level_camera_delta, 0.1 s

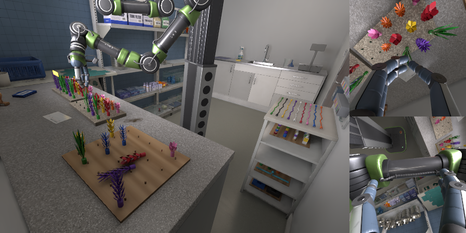R -243 -226 1255, 0 100 0, -91 0 -42, 126, tips 0 -75 146, 12 74 147, -12 74 147. L -434 244 784, 0 100 1, 13 1 -99, 1, tips 0 10 145, 12 -7 147, -12 -8 147. Base. Camera 1324, 3 45 89, 100 -6 0

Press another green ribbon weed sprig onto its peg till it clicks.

R500500500 L500505500500500500499t500495500i500503499m500504500 B500500500
